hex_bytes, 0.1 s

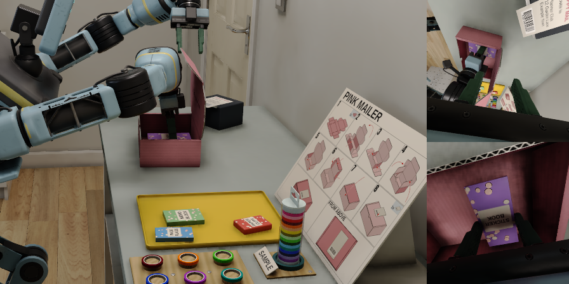R -88 564 1663, 15 99 0, -13 2 99, 57. L -51 349 1825, 7 84 -53, 99 1 15, 51. Base. Camera 599, 2 33 94, 100 -5 0

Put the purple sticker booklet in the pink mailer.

7FA8028448008008008018008008008008008008A5800800800
